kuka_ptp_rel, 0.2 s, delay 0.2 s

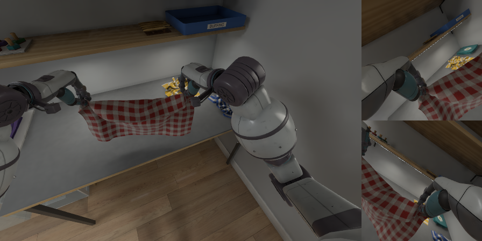R joints 46 27 -23 140 24 -91 27, 599 -75 1154, 38 14 -91, 86 31 41, 0, tips 22 59 151, 31 74 154, 6 50 149. L joints 30 46 3 139 37 -81 28, 597 304 1154, 39 -5 -92, -91 9 -40, 0, tips 20 -47 153, 30 -64 155, 6 -62 152. Torso joints 523. Base. Head -6 49. Camera 161 -8 1494, 66 -7 -75, -10 -100 0

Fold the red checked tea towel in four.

; hold
